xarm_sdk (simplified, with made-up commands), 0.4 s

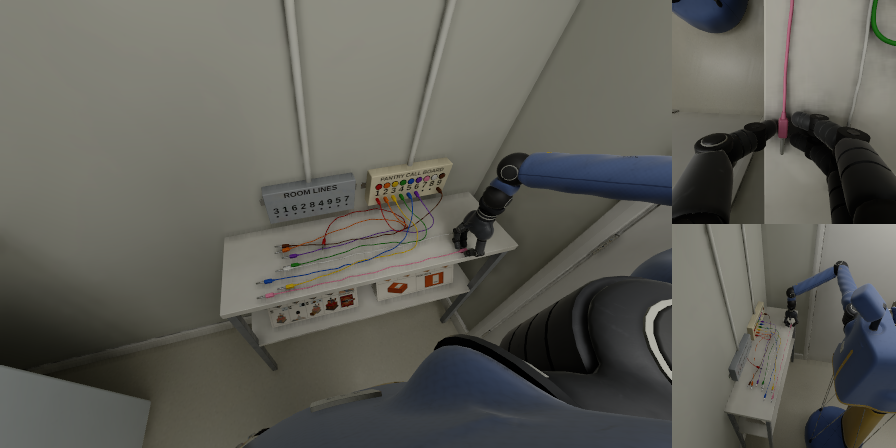R 465 -704 22, 0 0 -100, 99 -15 0, 17, tips 0 -21 176, 15 19 178, -15 19 178. Base. Head -22 48. Camera 125 -39 792, 62 -25 -74, -37 -93 0
arm.set_servo_cartesian([465.1, -703.9, 21.9, -179.8, 0.1, 81.6])
arm.set_gripper_position(95)
arm.move_thumb(0.0, -20.8, 176.3)
arm.move_index(15.2, 18.9, 177.9)
arm.move_middle(-15.2, 18.7, 177.9)
base.move(0.0, 0.0, 0.0)
head.move(-22.0, 47.9)

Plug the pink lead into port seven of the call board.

arm.set_servo_cartesian([464.1, -704.0, 18.3, -179.5, 0.2, 81.6])
arm.set_gripper_position(0)
arm.move_thumb(0.0, -15.3, 175.0)
arm.move_index(15.2, 12.2, 176.9)
arm.move_middle(-15.2, 12.5, 177.5)
base.move(0.2, 0.0, 0.0)
